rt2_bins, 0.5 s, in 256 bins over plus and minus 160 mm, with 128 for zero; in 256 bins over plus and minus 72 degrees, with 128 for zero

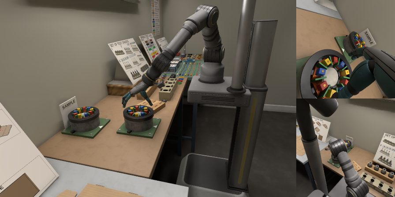R 369 419 931, 5 -7 -100, 93 37 2, 81, tips 13 -21 98, 18 100 98, 4 100 99. Base. Camera 76 1114 1274, 30 -87 -38, -95 -31 -5

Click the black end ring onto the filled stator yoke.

0 128 128 122 128 128 128 0 128 128 128 128 128 128 128 128 128 128 128 128
